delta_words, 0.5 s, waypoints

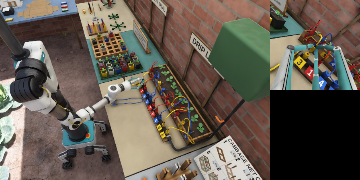R 56 1050 938, 80 18 57, 59 -14 -79, 8, tips 0 -13 199, 5 7 197, -4 8 197. Base. Camera 1156, -1 79 62, 100 1 0

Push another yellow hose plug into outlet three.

R up 4 close 2t500518493i486488493m513487493 B500500500
